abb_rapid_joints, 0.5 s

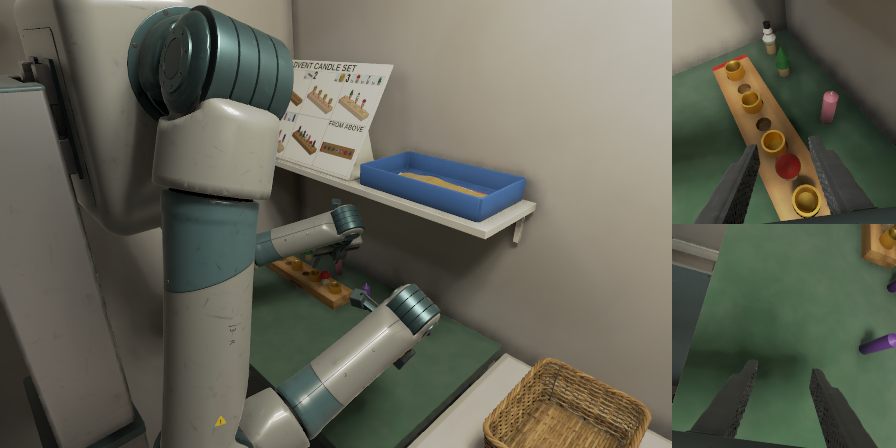R joints -20 8 11 124 40 -96 -92, 336 -214 96, 18 47 -86, 98 1 20, 59. L joints 12 -7 -30 90 -43 -106 88, 541 159 114, 25 62 -75, 93 -37 0, 56. Torso joints 915. Base. Camera -149 -649 705, 61 68 -41, 74 -67 0
T_ROB_R: MoveAbsJ [-19.8,7.6,10.5,124.5,39.9,-95.6,-92.2], vmax, fine, tool0;
T_ROB_R: g_MoveTo 58.9;
T_ROB_L: MoveAbsJ [12.1,-6.6,-30.3,89.7,-42.7,-105.7,87.9], vmax, fine, tool0;
T_ROB_L: g_MoveTo 55.8;
Set_torso [914.5];
Set_base [0.0,0.0,0.0];

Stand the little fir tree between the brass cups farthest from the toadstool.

T_ROB_R: MoveAbsJ [-19.8,7.6,10.5,124.4,39.9,-95.6,-92.3], vmax, fine, tool0;
T_ROB_L: MoveAbsJ [7.0,4.3,-28.1,101.2,-35.0,-94.3,73.0], vmax, fine, tool0;
Set_base [-0.1,0.0,0.0];
